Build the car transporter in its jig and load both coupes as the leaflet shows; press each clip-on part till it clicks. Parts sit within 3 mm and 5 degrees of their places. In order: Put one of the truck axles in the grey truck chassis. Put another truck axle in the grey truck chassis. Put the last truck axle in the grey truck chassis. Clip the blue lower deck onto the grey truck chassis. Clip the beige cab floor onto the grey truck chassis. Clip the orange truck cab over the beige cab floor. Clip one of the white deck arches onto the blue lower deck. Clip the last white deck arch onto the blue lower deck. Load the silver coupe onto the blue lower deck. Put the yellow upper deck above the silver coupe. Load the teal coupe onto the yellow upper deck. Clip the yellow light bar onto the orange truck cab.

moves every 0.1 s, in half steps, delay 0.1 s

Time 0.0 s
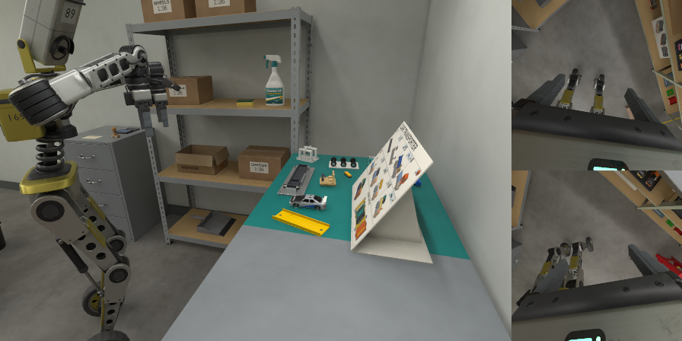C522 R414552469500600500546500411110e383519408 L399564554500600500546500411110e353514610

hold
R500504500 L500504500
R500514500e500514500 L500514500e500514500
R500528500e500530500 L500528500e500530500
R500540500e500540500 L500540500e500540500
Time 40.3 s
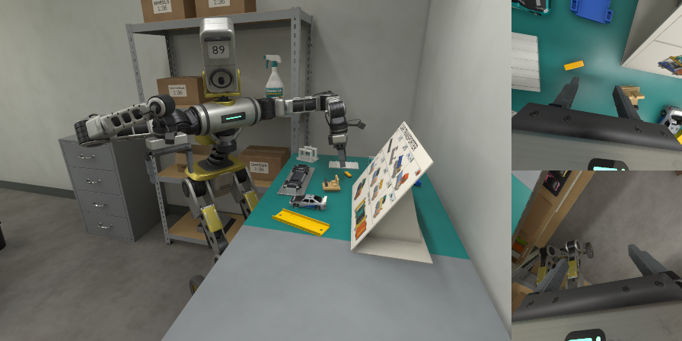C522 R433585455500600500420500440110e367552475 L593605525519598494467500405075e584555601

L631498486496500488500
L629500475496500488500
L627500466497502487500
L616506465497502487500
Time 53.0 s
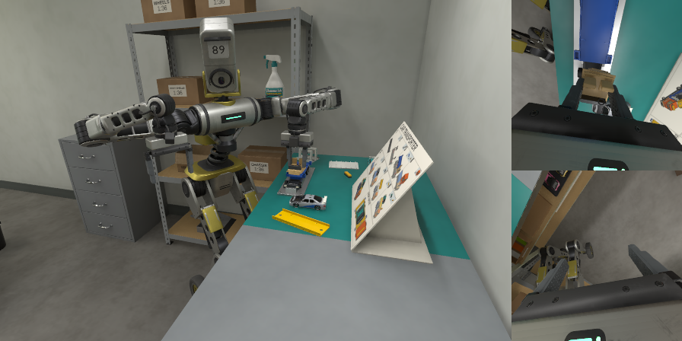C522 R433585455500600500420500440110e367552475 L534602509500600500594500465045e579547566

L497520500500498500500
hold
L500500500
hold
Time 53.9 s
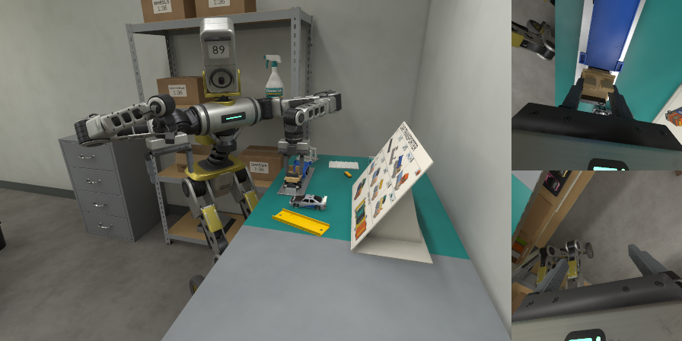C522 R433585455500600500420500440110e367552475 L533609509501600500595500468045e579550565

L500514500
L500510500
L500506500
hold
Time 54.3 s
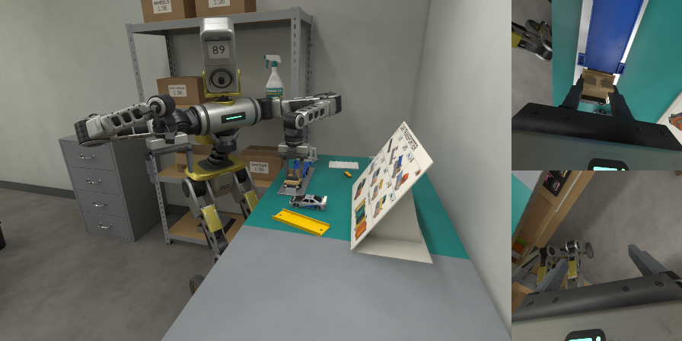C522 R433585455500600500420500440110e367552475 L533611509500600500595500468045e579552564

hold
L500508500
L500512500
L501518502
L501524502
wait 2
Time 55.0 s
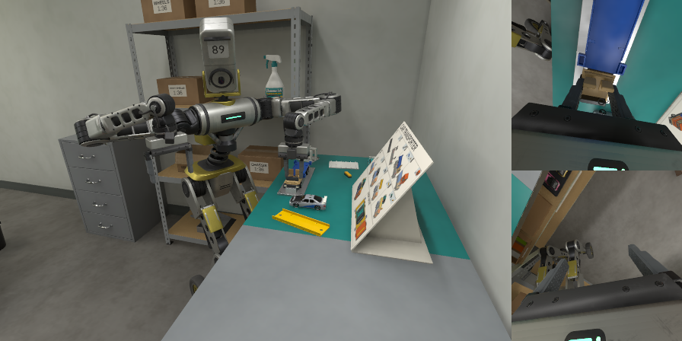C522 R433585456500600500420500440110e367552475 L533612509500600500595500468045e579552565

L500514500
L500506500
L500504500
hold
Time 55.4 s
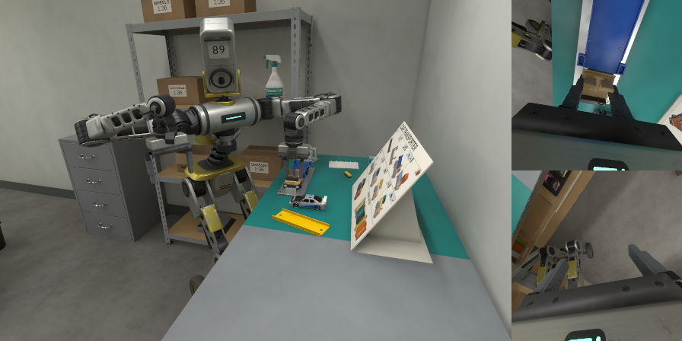C522 R433585455500600500420500440110e367552475 L533612509500600500595500468045e579552565

hold
hold
L500500500500500500500
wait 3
L500500500500500500510
hold
hold
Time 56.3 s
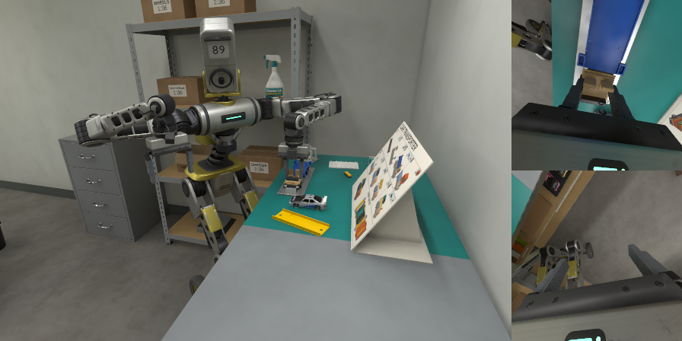C522 R433585455500600500420500440110e367552475 L533612509500600500595500468055e579552565

hold
L500494500
L500480500
L505462503502502499500
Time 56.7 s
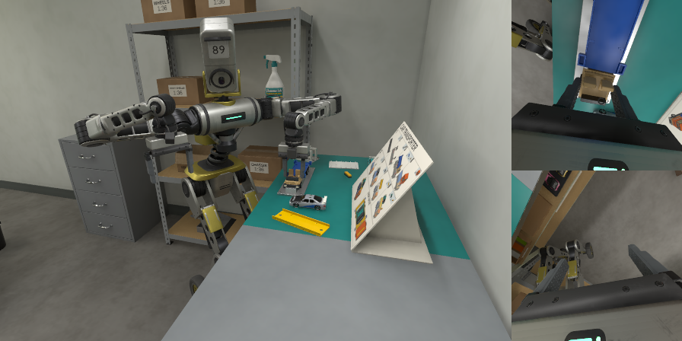C522 R433585455500600500420500440110e367552475 L533610509500600500595500468055e579551565

L517448512502506499500
L534448526500510500500
L561466546498514501500
L582484560500518500500
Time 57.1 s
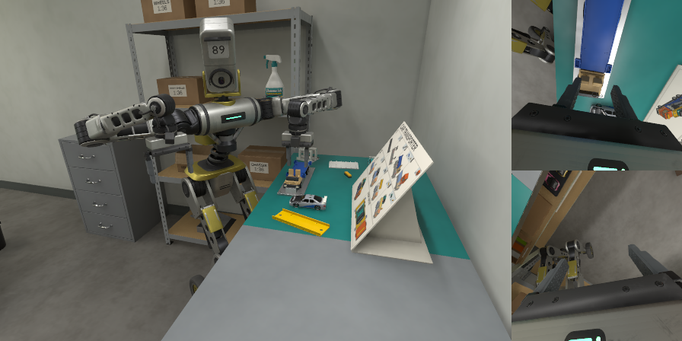C522 R433585455500600500420500440110e367552475 L541600515500600500592500461055e582548575

L586488564500520500500
L581490561500520500520
L569492552500516500500
L556494540502512499500
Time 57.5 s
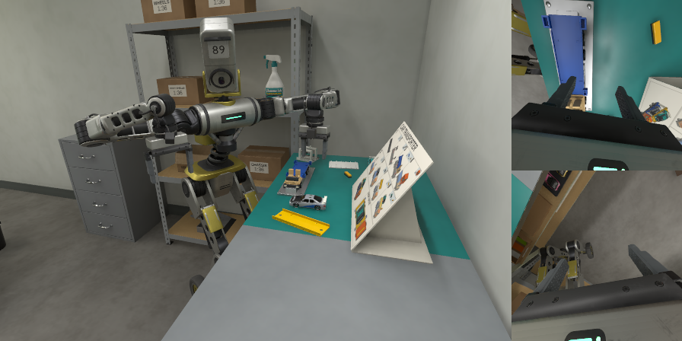C522 R433585455500600500420500440110e367552475 L558598529500600499586500448075e584550596

L538494528502508499500
L524496517500504500500
L511500507
hold
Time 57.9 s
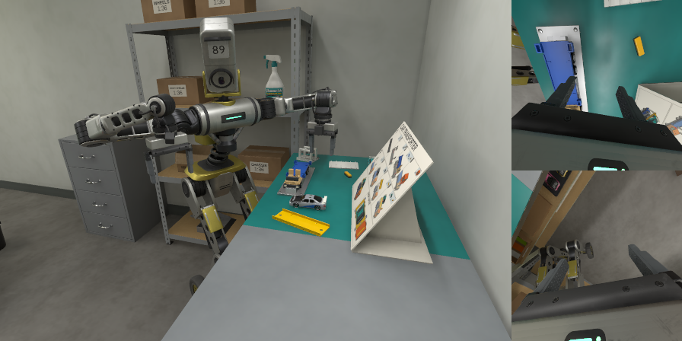C522 R433585455500600500420500440110e367552475 L564597533500600499583500445075e584551602

hold
hold
B500500497
B500500485
B500500468
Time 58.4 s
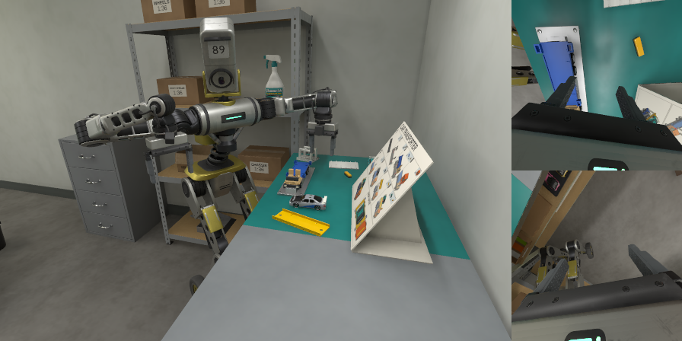C522 R432585456500600500420500440110e365552477 L564597532500600499583500444075e584551600

R497500500 L499498498 B500500453
B500500443
L499500498500502500500 B500500439
B500500443
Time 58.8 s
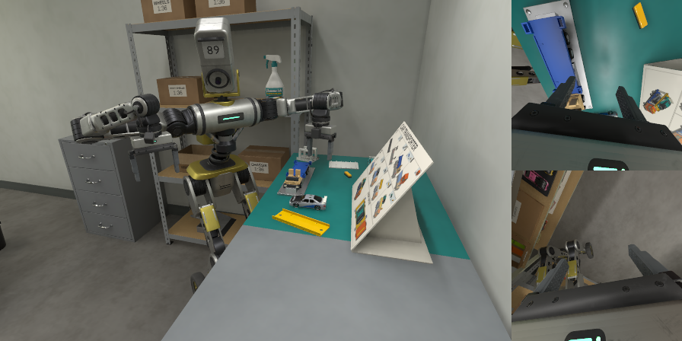C522 R415585461500600500412500453110e351552493 L557597516500600500574500432075e588551578

B500500454
B500500469
L501500502
R503500500 L503500503500498500500
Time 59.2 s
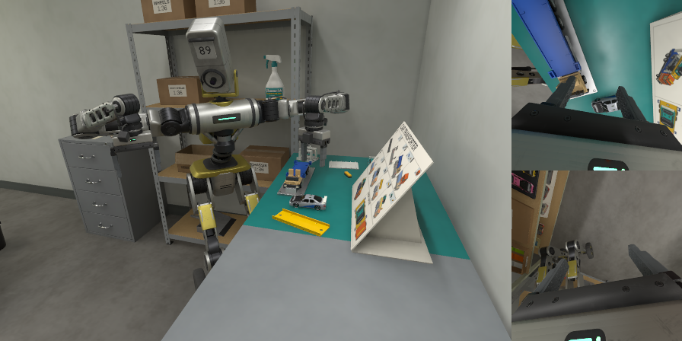C522 R402585467500600500407500464110e344552505 L550597504500600500564500423075e588551565

hold
hold
hold
L519500508500504500500
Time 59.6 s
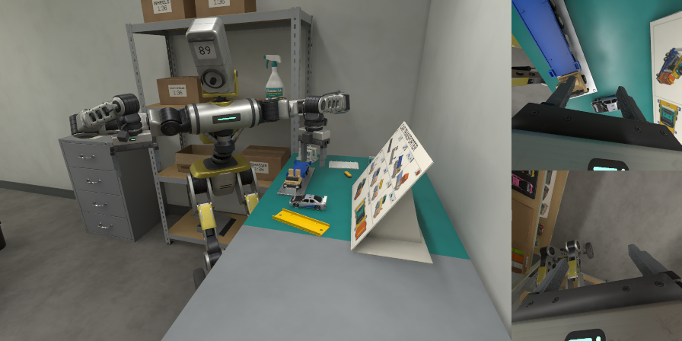C522 R403585467500600500407500464110e345552504 L550597505500600500565500424075e588551566

L544500516500506497500
L567500525500510497500
L586502533500514497500
L601502539501518494500
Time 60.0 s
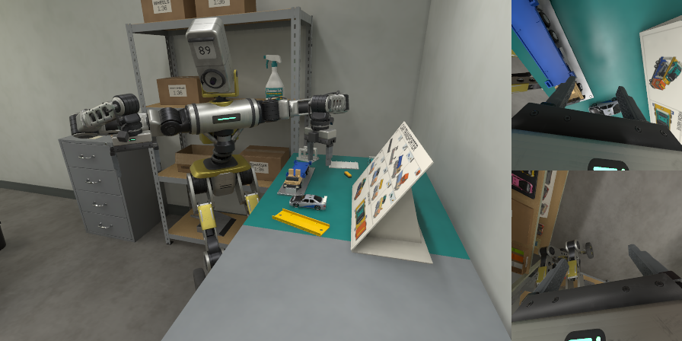C522 R402585467500600500407500464110e344552504 L561597509501600500560499420075e589553577

L611500541501520494500
L614500541501520494500
L615502543502520493500
L615502543502520493500
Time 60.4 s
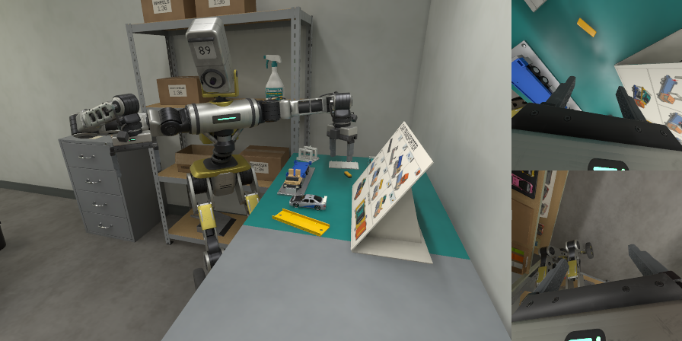C522 R402585467500600500407500464110e344552504 L586597519505600499547497412075e588556591

L615500543502520493500
L615500543502520493500
L614500541502520493500
L614502541503520495500
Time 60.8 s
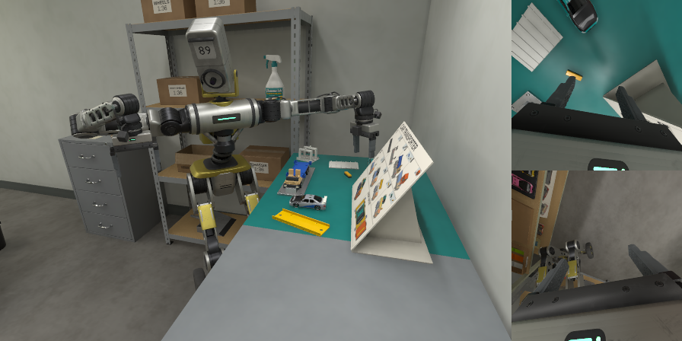C522 R402585467500600500407500464110e344552504 L611597528509600500533497406075e587557597

L617502542503520495500
L615500540502520493500
L614500541502520493500
L614500539502520493500
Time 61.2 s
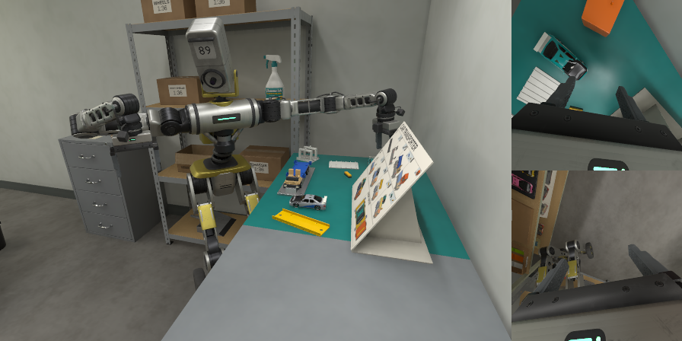C522 R402585467500600500407500464110e344552504 L637597538512599500519498402075e587557594

Re501500502 L610502537504520492500e509486451
L589516530504518492500
L566528521502514493500
L536536509
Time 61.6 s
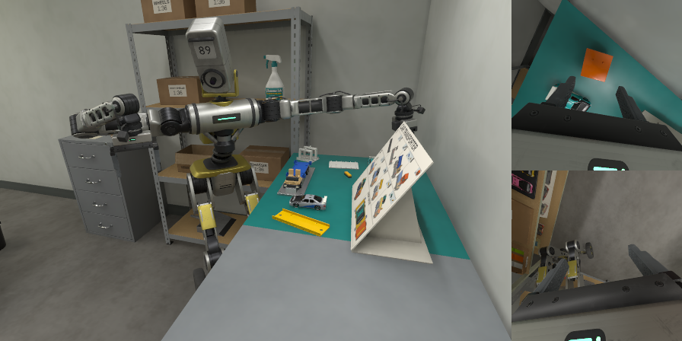C522 R402585467500600500407500464110e344552504 L658600547516599500505500400075e589555584

L514532499
L503518495
L500506497
hold
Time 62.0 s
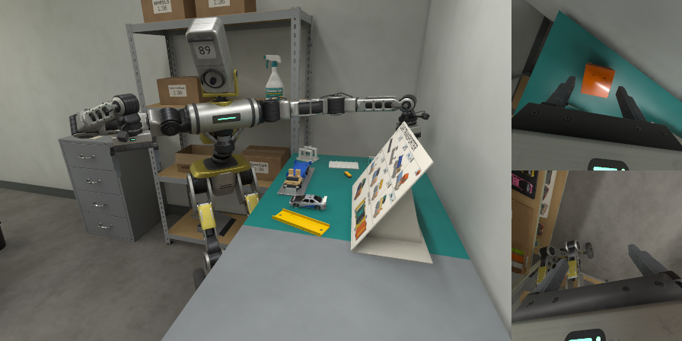C522 R402585467500600500407500464110e344552504 L661606547517599501503500400075e589556582

hold
L500516497
L500534497500502500500
L499546498
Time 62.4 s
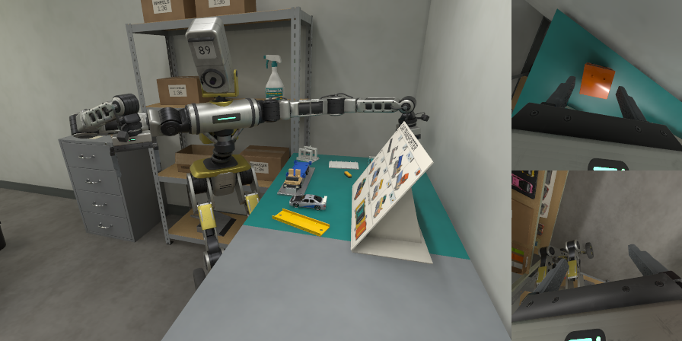C522 R402585467500600500407500464110e344552504 L661609547517598501503500400075e589557583

L499546498
L500538500
L500526500
L500514500
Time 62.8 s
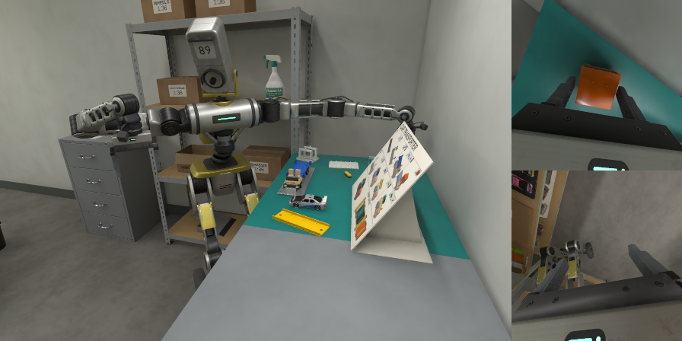C522 R402585467500600500407500464110e344552504 L661618547517598501502500400075e589559583

hold
hold
hold
L500498500500500500460
L500498500500500500460
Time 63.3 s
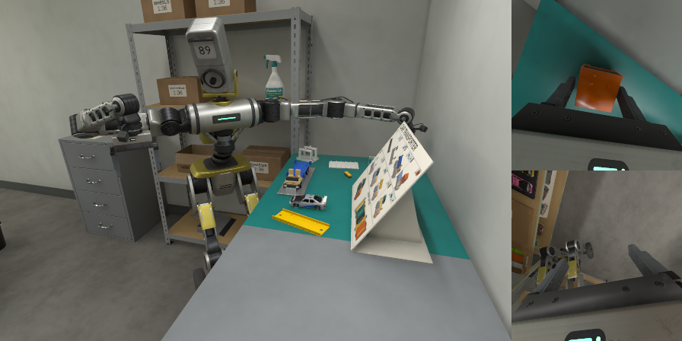C522 R402585467500600500407500464110e344552504 L661618547517598500502500400074e589560582

L500500500500500500460
L500500500500500500490
L499488498500498500490
L496466498500496500490
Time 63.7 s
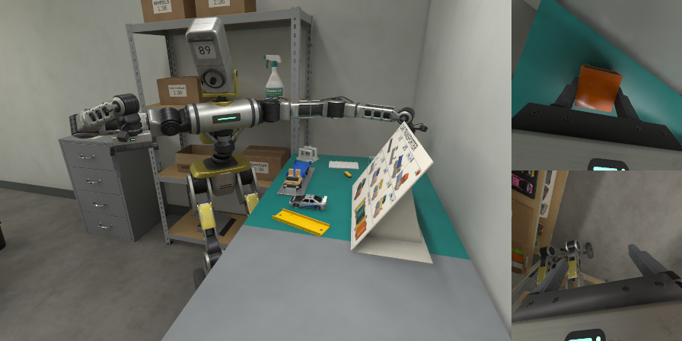C522 R402585467500600500407500464110e344552504 L661618547517598501502500400060e589559583

L479448496497482503500
L451438494493458504500
L420444488489440506500
L396460484488430507500
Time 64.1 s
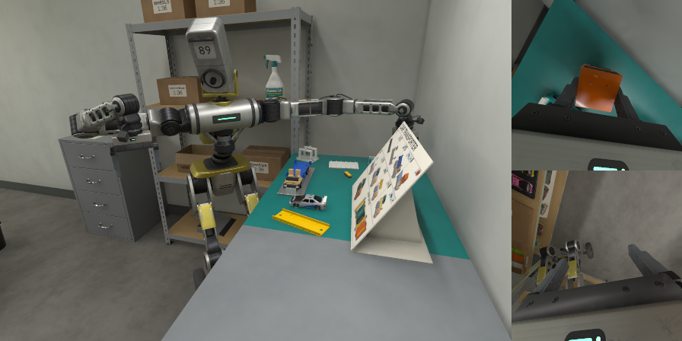C522 R403585467500600500407500464110e344552504 L653606546516599500525496403060e588557592

L381470481489424509500
L374474479489420512500
L371474478490420513500
L371474478492420512500
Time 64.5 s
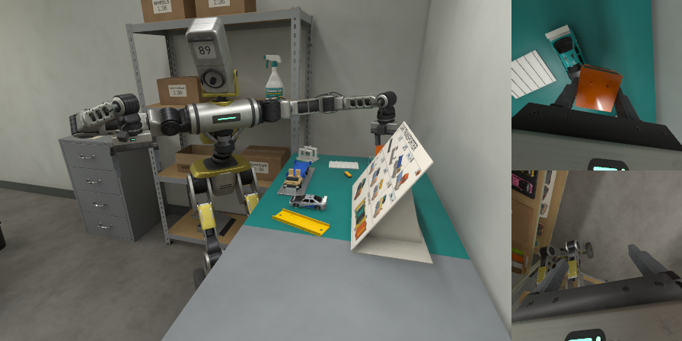C522 R402585467500600500407500464110e344552504 L627599541510599499574492434060e584557603

L373474477493420511500
L372476473494418512500
L371478468497418513500
L373482462497420513500
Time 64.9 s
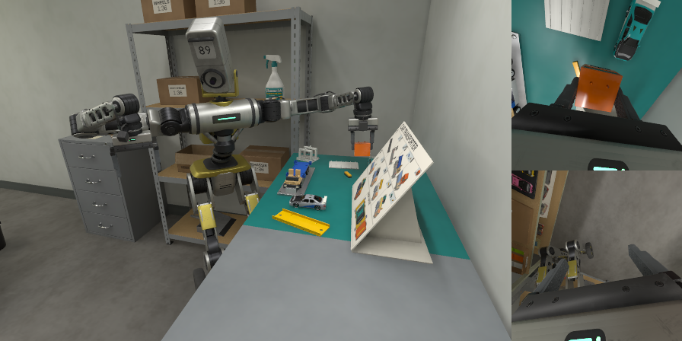C522 R402585467500600500407500464110e344552504 L600594536504600498599496490060e584557605

L377484456499420511500
L377486451500418513500
Re501500502 L379488444500418513500e517486429
L380492438503420513500e514478413
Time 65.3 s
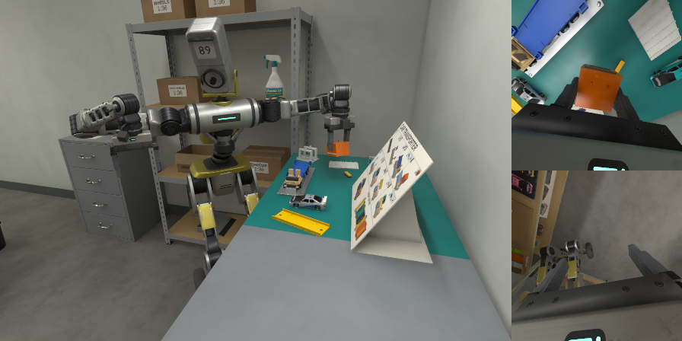C522 R402585467500600500407500464110e344551504 L573590526498600497587503549060e587555593

L383494433503420513500e510476402
L386496430506420513500e504478394
L388498426506420513500e494474389
L390500422507420512500
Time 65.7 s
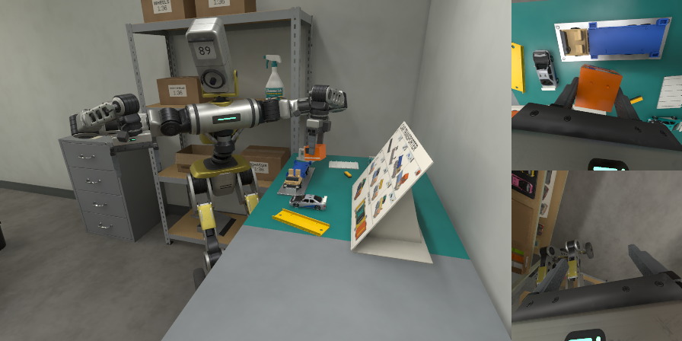C522 R402585467500600500407500464110e345552504 L548589511491600497542507590060e588550570

L398500426507424512500
L408500435507434512500
L426500447506446511500
L446500462505462506500
